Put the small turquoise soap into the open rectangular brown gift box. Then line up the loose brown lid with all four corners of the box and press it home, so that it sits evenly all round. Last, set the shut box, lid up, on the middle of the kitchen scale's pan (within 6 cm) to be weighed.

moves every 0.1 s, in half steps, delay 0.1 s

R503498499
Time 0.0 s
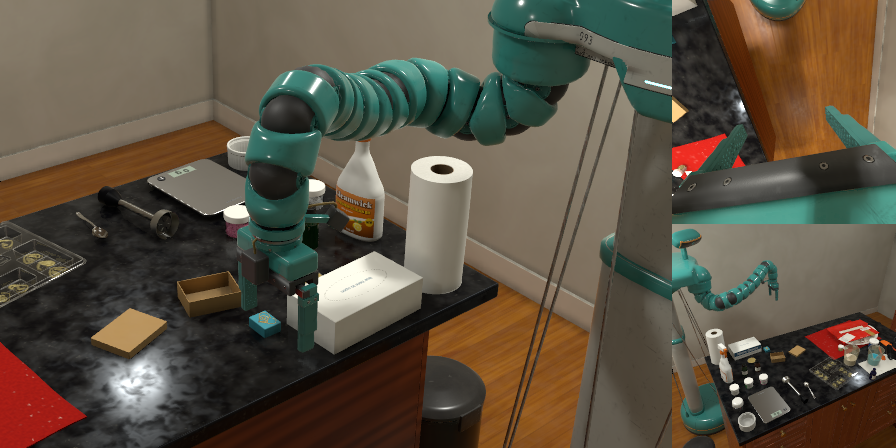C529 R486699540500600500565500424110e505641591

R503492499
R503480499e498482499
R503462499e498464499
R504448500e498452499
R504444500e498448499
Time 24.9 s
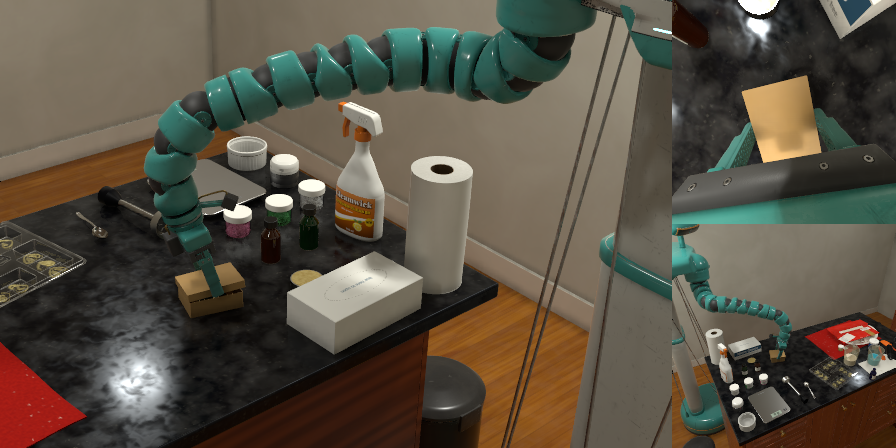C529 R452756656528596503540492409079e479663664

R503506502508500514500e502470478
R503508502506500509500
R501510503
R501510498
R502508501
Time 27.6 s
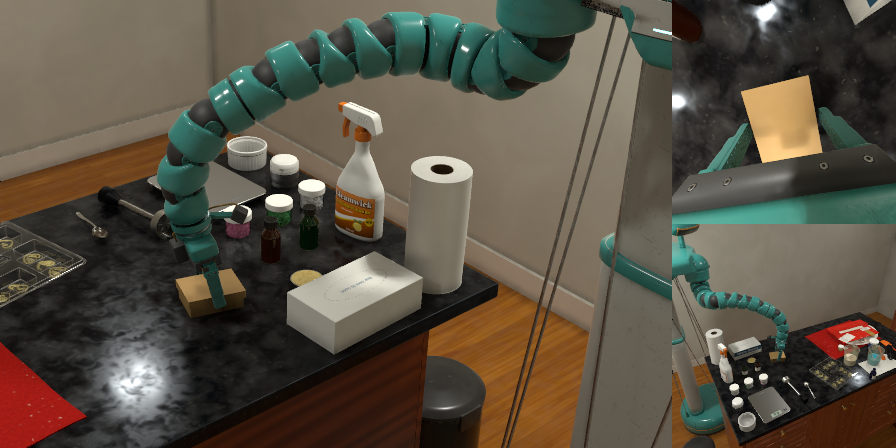C529 R452760656519598511540503408093e480659657

R506496501525500501500
R508498503527500503500
R508500503525500501500
R506500501522502502500
R504500500520502503500
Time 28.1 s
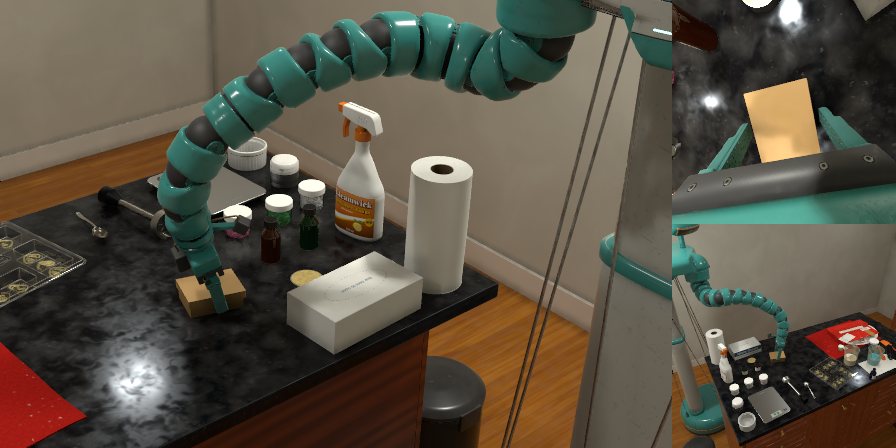C529 R453760656518593532540523411093e479659644

hold
hold
R503498502
R503498502502500501483
R503498499
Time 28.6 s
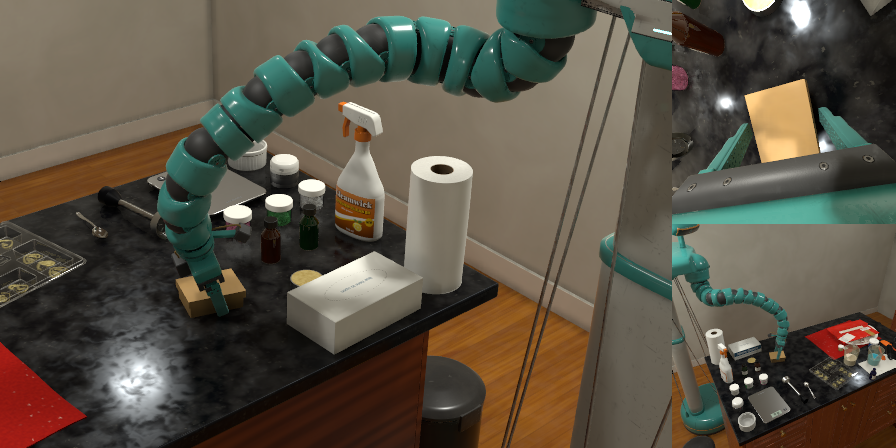C529 R453761657517591538539529412093e478660642

R502498497500500500500
R503498499
hold
hold
hold
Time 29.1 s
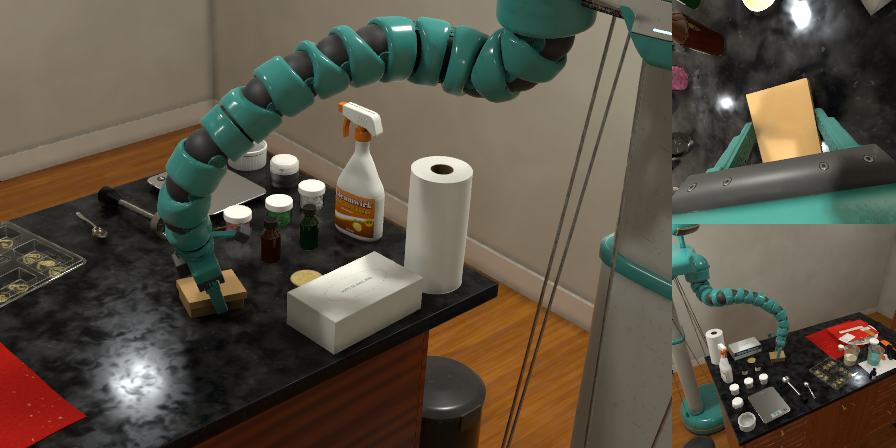C529 R453761657517591538539529412080e478660642

R503498499500500500495
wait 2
R503482499
R501464503500498500500
R490442515500494500500
R480432532500492500500e503456525
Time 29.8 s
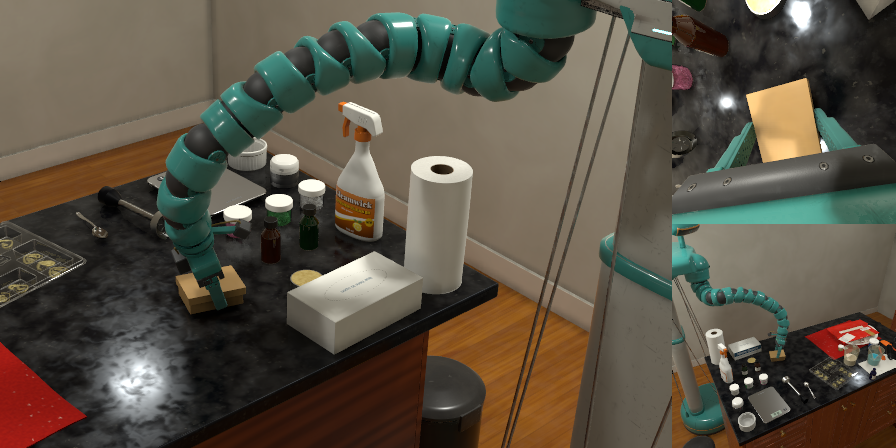C529 R452756657516591538540529413080e479654642

R473438559500490500500
R471456581500486500500
R475476593501484498500
R481486599500482500500
R489492601500480500500e507504575
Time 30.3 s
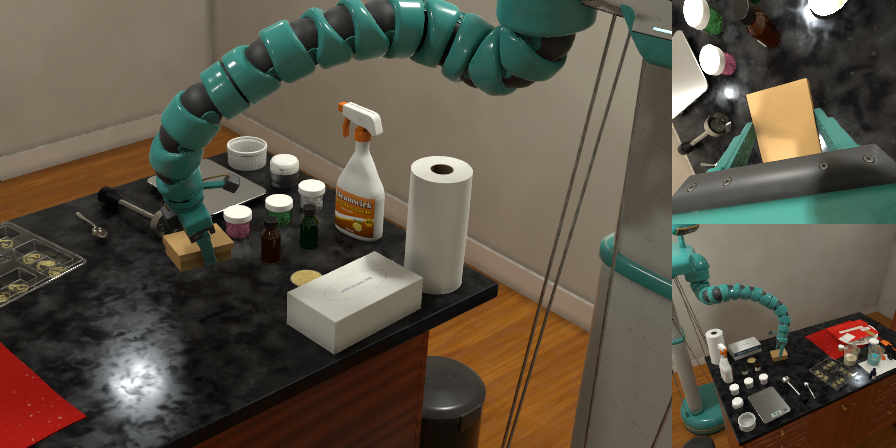C529 R445745673513591539549529417080e478647651

R493494606502480501500e516512583
R495496606501480503500e513508577
R498498602501478503500e507504568
R499496600502476501500e510502567
R504496604500476500500e522510582
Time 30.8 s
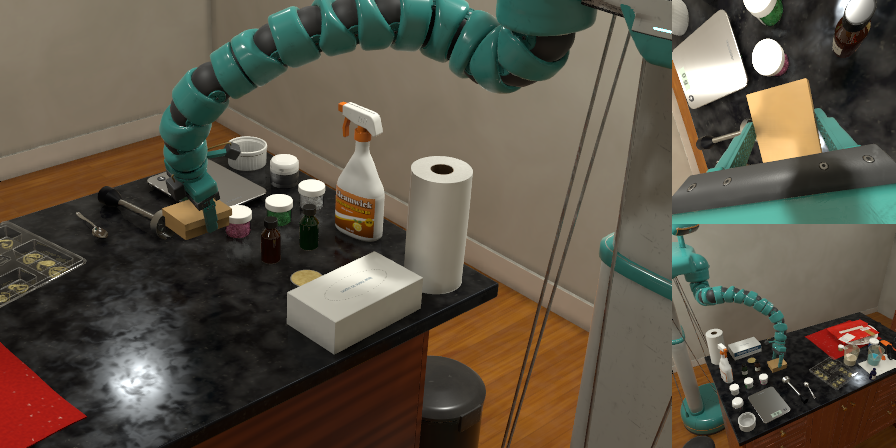C529 R442744703504591541565529429080e481648674

R506498603499476502500e525512584
R509498602499476502500e524506579
R513498600502476501500e530512577
R513498600502478501500e538518583
R509500600499478502500e541528589
